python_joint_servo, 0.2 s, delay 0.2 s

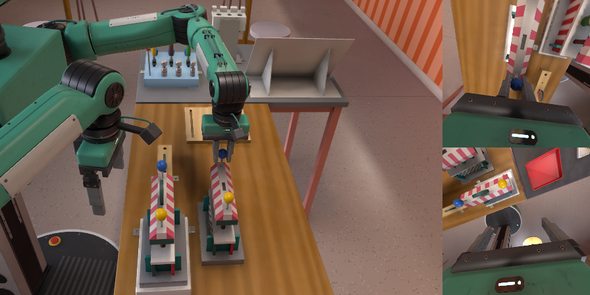R joints 132 62 -100 126 -58 101 -115, 392 -275 357, 0 0 -100, 0 -100 0, 110. L joints 100 16 -92 88 100 -91 -7, 591 -6 221, -1 0 -100, -98 -19 1, 22. Torso joints 594. Base. Camera 604 -783 890, -2 77 -63, 99 8 7
right.servo_j([2.310, 1.089, -1.741, 2.207, -1.007, 1.758, -1.999])
right.gripper.move(0.110)
left.servo_j([1.750, 0.277, -1.613, 1.532, 1.745, -1.588, -0.128])
left.gripper.move(0.022)
torso.move(0.594)
base.move(0.000, 0.000, 0.000)

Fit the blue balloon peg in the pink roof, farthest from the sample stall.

left.servo_j([1.735, 0.280, -1.620, 1.541, 1.730, -1.576, -0.124])
left.gripper.move(0.000)
